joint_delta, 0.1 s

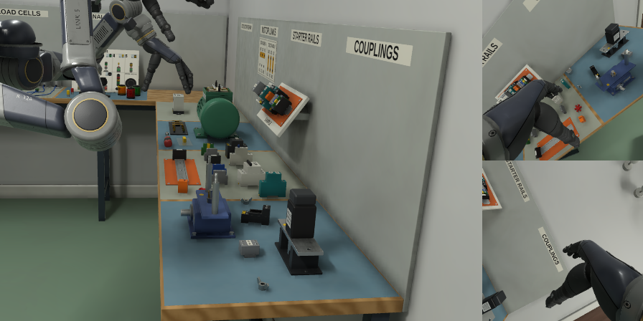R joints -2 86 -29 102 13 -100 2, 531 -15 516, 76 -9 -65, 58 54 60, 96, tips 15 -12 123, 21 106 124, 4 106 125, -13 107 122, -28 104 102. L joints 70 90 -51 108 80 -97 33, 451 306 324, 0 0 -100, -100 0 0, 96, tips 15 12 123, 21 -106 124, 4 -106 125, -13 -107 122, -28 -104 102. Torso joints 549. Base. Camera 616 -1136 529, 3 96 -27, 100 -2 5

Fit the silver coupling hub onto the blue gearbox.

R591500426452645535560500t500500500 L500501501500501499500500 B500500500
